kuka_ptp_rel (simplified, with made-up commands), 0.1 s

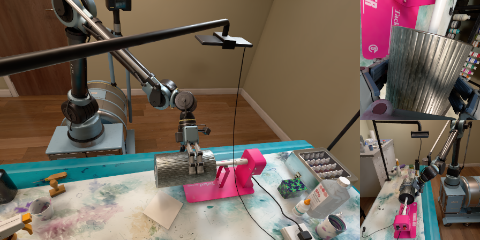R joints -54 13 122 -40 65 -26, 778 473 125, 71 0 -70, 70 0 71, 114. Camera 1175 284 679, -76 23 -61, 21 97 11

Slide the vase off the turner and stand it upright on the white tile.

PTP_REL {A1 1.17, A2 -1.49, A3 0.50, A4 0.44, A5 -0.74, A6 -1.00}
GRIP(99.8)
